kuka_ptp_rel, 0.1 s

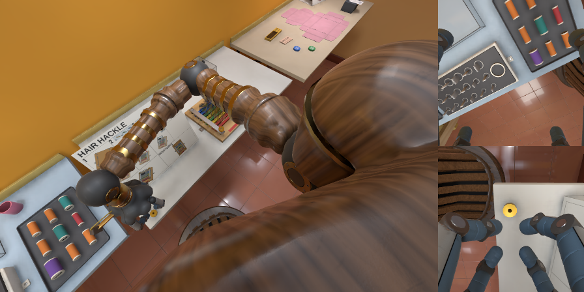R joints 5 74 -99 127 72 -92 153, 322 133 108, 0 -1 -100, 87 -50 1, 42, tips 0 -31 178, 30 0 178, 0 31 179, -31 0 179. L joints 104 91 -76 119 97 -101 135, 413 622 335, 0 0 -100, 50 -87 0, 195, tips 0 110 179, 110 0 179, 0 -110 179, -110 0 179. Torso joints 340. Base. Camera 89 -32 766, 40 -27 -88, -56 -83 0

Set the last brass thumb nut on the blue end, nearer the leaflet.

R: PTP_REL {A1 -0.12, A2 -0.87, A3 -1.57, A4 -0.98, A5 -1.55, A6 1.19, A7 -0.09}
R: GRIP(41.6)
L: PTP_REL {A1 -0.01, A2 -0.05, A3 -0.08, A4 0.07, A5 -0.09, A6 0.05, A7 0.06}
SET_torso({t1 1.1})
